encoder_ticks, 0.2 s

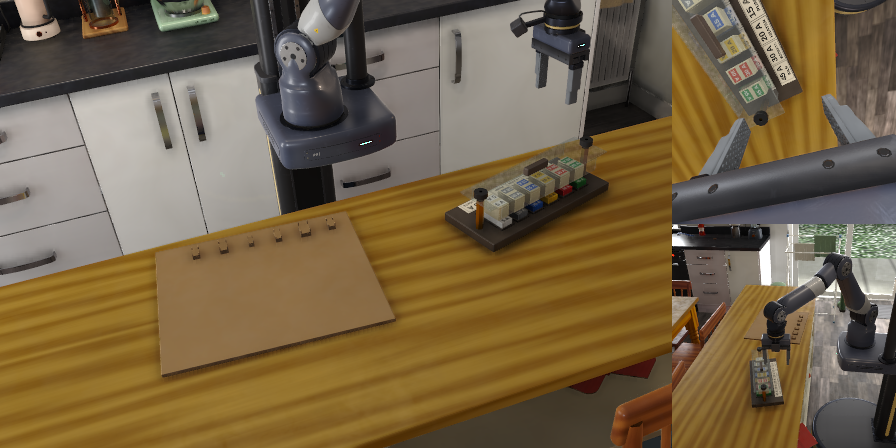R joints -47 43 59 0 77 131, 438 402 203, 1 0 -100, -99 -11 -1, 80. Torso joints 548. Base. Camera 1523 -341 823, -79 20 -58, 30 95 -9
1515,2540,2722,2043,2925,3534,80,548,0,0,2048

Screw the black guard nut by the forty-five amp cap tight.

1515,2519,2745,2043,2926,3533,80,548,0,0,2048
